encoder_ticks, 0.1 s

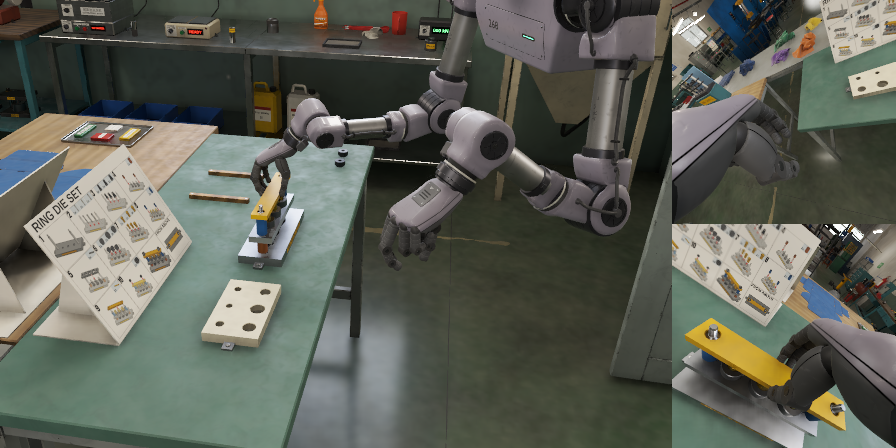R joints 2 6 90 -10 -58 35, 496 -346 138, 4 7 -100, 88 -48 0, 34, tips 15 19 124, 22 68 126, 5 68 125, -13 68 122, -31 62 109. L joints -1 13 129 10 -91 8, 438 311 314, 0 0 -100, -100 0 0, 36, tips 15 -21 124, 23 -72 125, 5 -72 126, -11 -40 66, -27 -37 59. Torso joints 673. Base. Camera 873 1113 869, -31 -82 -48, -94 35 2
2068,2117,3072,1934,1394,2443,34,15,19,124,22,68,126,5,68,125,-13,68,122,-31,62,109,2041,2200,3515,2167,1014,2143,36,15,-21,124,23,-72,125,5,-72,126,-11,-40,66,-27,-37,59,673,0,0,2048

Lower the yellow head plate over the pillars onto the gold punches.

2067,2117,3068,1934,1397,2443,34,15,18,124,22,69,126,5,69,125,-13,69,122,-31,63,109,2041,2200,3515,2167,1014,2144,36,15,-21,124,23,-72,125,5,-72,126,-11,-40,66,-27,-37,59,673,0,0,2048
